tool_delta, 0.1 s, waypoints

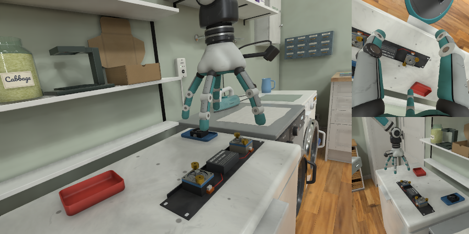R 97 109 433, 0 100 0, -96 0 -29, 158, tips 0 -90 147, 85 -28 147, 53 73 147, -53 73 147, -85 -28 147. Base. Camera 313, -3 24 97, 99 11 0

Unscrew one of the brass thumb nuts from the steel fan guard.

R499501501 B568465498
